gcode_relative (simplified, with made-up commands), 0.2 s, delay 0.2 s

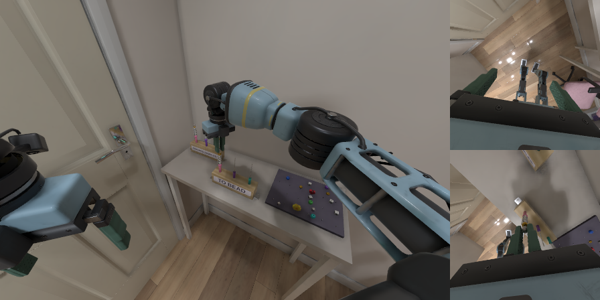R 665 -124 988, 0 0 -100, 29 -96 0, 11. L 329 159 1097, 0 0 -100, 0 -100 0, 110. Base. Camera 193 -23 1338, 78 -20 -60, -25 -97 0

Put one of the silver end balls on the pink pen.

T1 G91 G1 X-0.3 Y-0.6 Z-2.3 A0.0 B0.0 C0.0 S8.5
